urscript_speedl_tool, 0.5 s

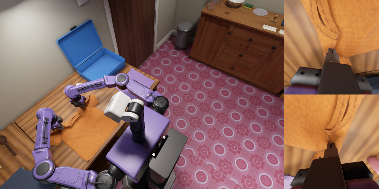R -482 1043 591, 0 100 0, -100 0 9, 3. L -602 1044 427, 0 100 0, 45 0 -89, 2. Base. Camera 1085, -3 83 55, 100 3 0

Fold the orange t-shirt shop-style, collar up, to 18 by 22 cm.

speedl(in_tool([-0.008, 0.012, -0.015, -0.07, 0.01, 0.17]), a=5) # right
rq_move(244) # right
speedl(in_tool([-0.007, -0.009, -0.012, 0.08, -0.01, -0.18]), a=5) # left
rq_move(248) # left
set_base([0.000, 0.000, 0.000])
